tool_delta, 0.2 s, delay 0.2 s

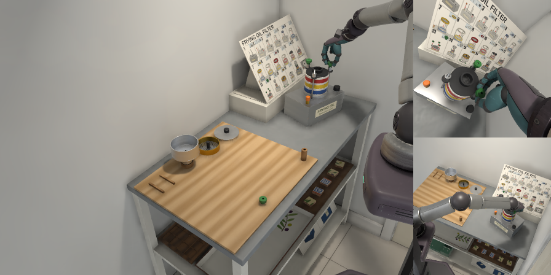R 482 658 1395, 1 100 -1, -54 1 84, 20, tips 15 29 124, 24 63 125, 6 65 125, -10 40 66, -21 39 59. Base. Camera 1769, -5 59 81, 100 8 0

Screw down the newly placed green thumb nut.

R499500500499501596484t501513497i499494498m500491497r500500495l500500495 B500500500
